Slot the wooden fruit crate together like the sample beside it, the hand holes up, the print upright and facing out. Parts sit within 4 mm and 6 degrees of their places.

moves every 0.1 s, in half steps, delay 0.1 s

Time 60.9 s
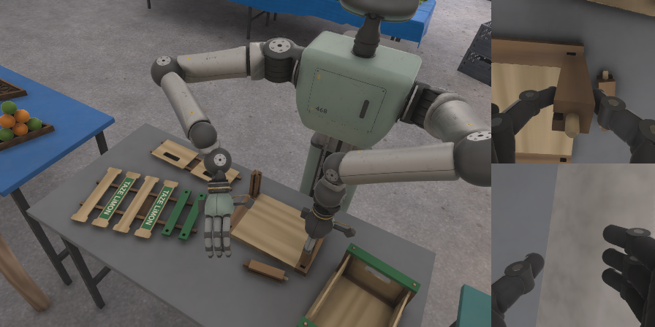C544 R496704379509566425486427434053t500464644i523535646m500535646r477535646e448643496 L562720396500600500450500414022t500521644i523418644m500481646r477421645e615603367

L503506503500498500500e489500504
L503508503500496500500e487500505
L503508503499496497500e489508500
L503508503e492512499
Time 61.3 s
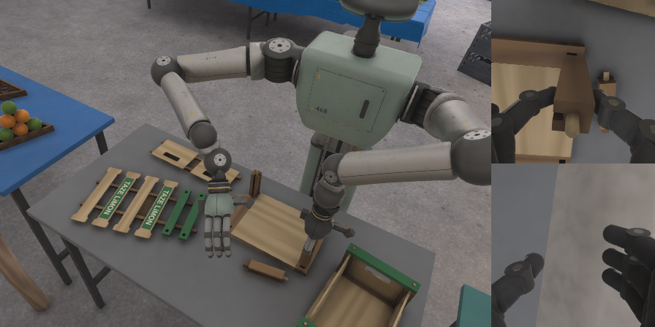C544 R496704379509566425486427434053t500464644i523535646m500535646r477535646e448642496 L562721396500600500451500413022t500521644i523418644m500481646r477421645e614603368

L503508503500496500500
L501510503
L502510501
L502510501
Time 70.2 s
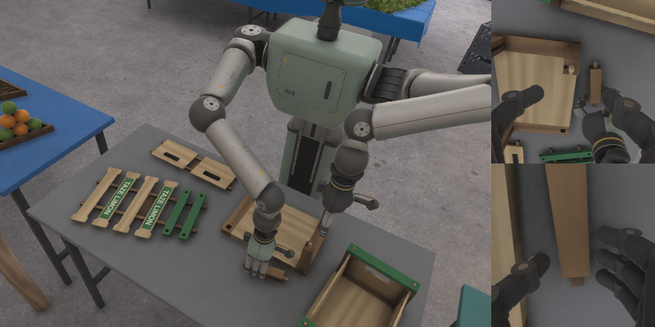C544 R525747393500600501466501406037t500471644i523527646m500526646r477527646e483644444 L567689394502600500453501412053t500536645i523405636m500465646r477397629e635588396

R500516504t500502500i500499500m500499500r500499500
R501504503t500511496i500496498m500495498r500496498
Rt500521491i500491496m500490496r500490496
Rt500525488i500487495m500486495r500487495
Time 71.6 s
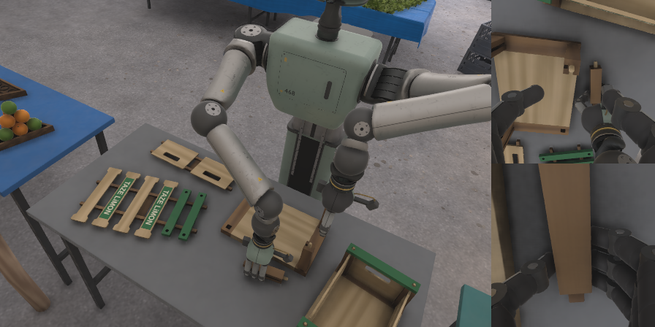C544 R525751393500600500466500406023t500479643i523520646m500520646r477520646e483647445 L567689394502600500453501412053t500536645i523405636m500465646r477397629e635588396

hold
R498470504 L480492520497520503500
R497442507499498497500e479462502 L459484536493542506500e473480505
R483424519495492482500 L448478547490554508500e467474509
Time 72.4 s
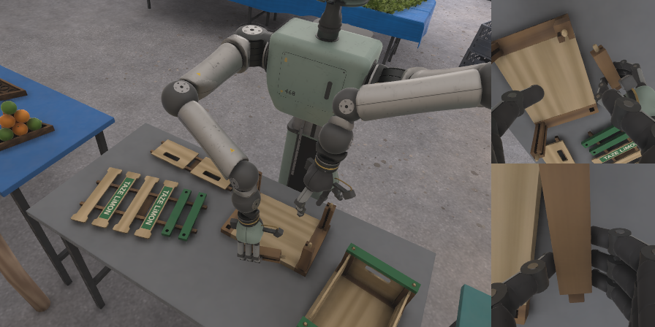C544 R519733399521598494476499403023t500479643i523520646m500520646r477520646e459638457 L554685404493600493417491445053t500536645i523405636m500465646r477397629e627582399

R447442555474476446500 L461484537483562503500
R447446553471476447500 L461484537483562503500e465476515
R446446552471478447500 L463486538481562503500e464476517
R446446552468480448500 L463486534479562502500e462478516
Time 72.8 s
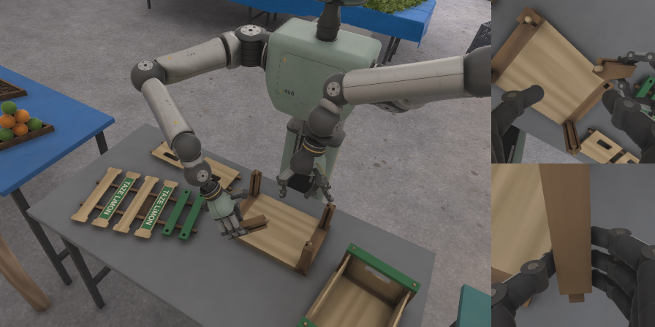C544 R507720411558580485492487401023t500479643i523520646m500520646r477520646e434641487 L545682412486598486402485492053t500536645i523405636m500465646r477397629e619577402

R447446553468482450500 L463486534480560500500e462480516
R451450550471486458500 L465484534478560499500e460480519
R455456546474490464500 L465486534477560498500e459480523
R466464535481494474500 L465486534475560497500
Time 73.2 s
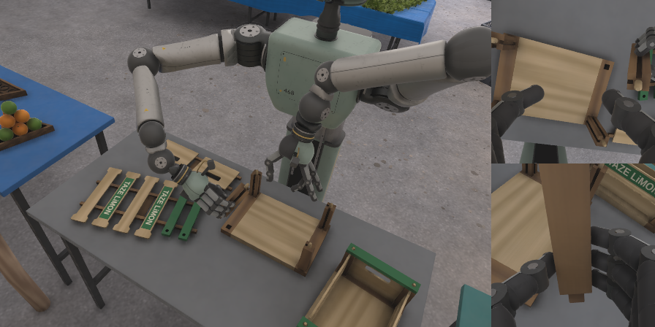C544 R496708422584550479497466406023t500479643i523520646m500520646r477520646e426644511 L536679419478596480409488539053t500536645i523405636m500465646r477397629e611572406

R477472527488496483500 L467486533473560497500
R489482515495498491500 L465484534473558497500
R498494504499500497500 L465484534472556494500
L462484535470556493500e452478542
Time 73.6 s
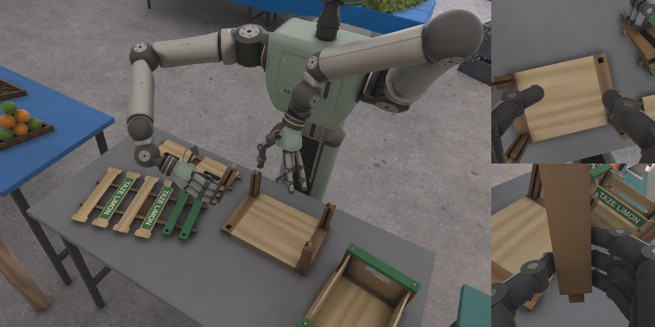C544 R490701428590536477495456410023t500479643i523520646m500520646r477520646e425644520 L527676426470592473436502577053t500536645i523405636m500465646r477397629e601567412

L459484538470558493500e453478547
L457484542468556492500
L452484542467554490500
R504500502 L451492539469548490500
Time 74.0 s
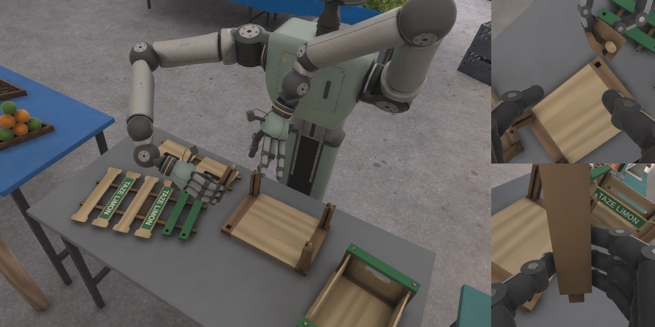C544 R490701427591536477494456410023t500479643i523520646m500520646r477520646e425644520 L519673433464588468470522593053t500536645i523405636m500465646r477397629e590562423

L450498532473542492500
L464514512485524495500
L476524496494510499500
L490520493
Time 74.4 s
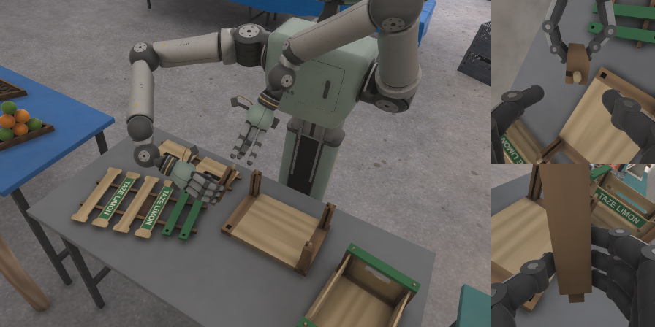C544 R490702428591536477494456410023t500479643i523520646m500520646r477520646e425644519 L507673440459583463505543590053t500536645i523405636m500465646r477397629e579562432

hold
L504498500500500500500
hold
L504498502
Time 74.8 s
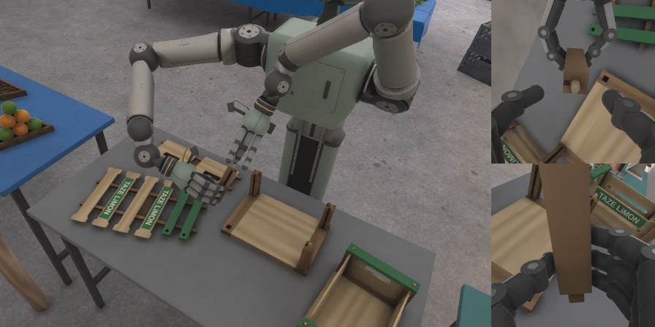C544 R490702427590536477494457410023t500479643i523520646m500520646r477520646e425644520 L505676439458583463506544590053t500536645i523405636m500465646r477397629e576563431

hold
hold
R504498500 L504500500
R507498499 L506500501
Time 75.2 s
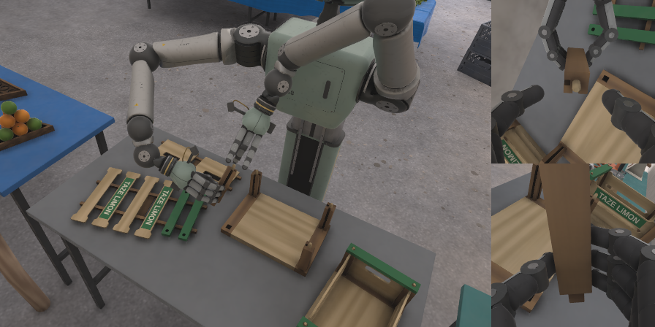C544 R490702427590536477494457410023t500479643i523520646m500520646r477520646e425644520 L505676439458583463506544590053t500536645i523405636m500465646r477397629e576563431

hold
hold
Rt500524490i500485495m500485495r500486496
hold
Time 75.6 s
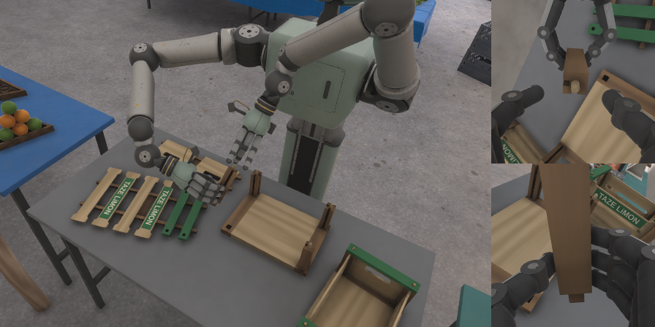C544 R490702427590536477494457410023t500479643i523520646m500520646r477520646e425644519 L506676439458583463506544590053t500536645i523405636m500465646r477397629e576563431

L502510496t500497500i500492493m500503500
L497534488t500493500m500506500
L489552482t500490500m500509500e464530488
L483552479503498499500t500489500m500511500
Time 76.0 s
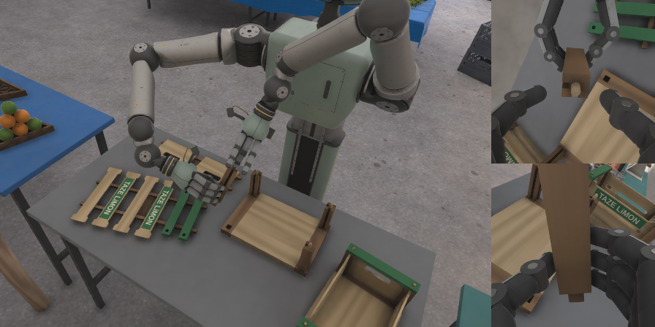C544 R490702427590536477494456410023t500479644i523520646m500520646r477520646e425644519 L505681437458583463506544590046t500533645i523402633m500469646r477397629e574565430

L482544481t500488500m500511500
L485534484t500492500
L492524490t500494498i500498498m500508497r500502502
Lt500486494i500501500m500521491r500506505
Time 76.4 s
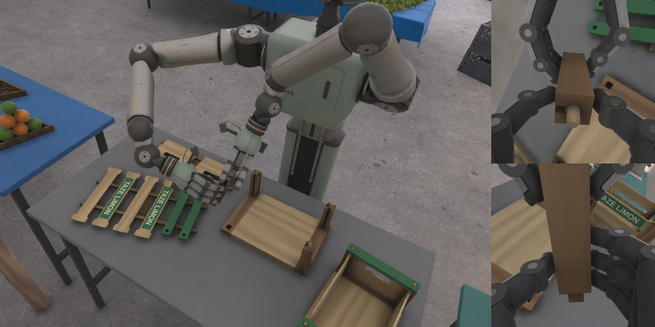C544 R490702427590536477494457410023t500479644i523520646m500520646r477520646e425645519 L500690433459584463506542590026t500523645i523401632m500479647r477398629e567572427

Lt500476489i500503503m500534482
Lt500474488i500505504m500535481r500506505
Lt500473487i500505503m500537480r500506505
Lt500473488i500505503r500507505
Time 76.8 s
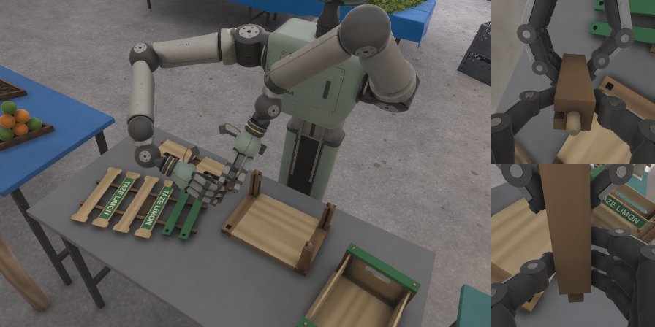C544 R490702427590536477494457410023t500479644i523520646m500520646r477519646e425645519 L500691433459583463506542590022t500522644i523406636m500482645r477404635e566573427

Li500505503r500507505
Li500507504
Li500507504r500505503
Li500507504
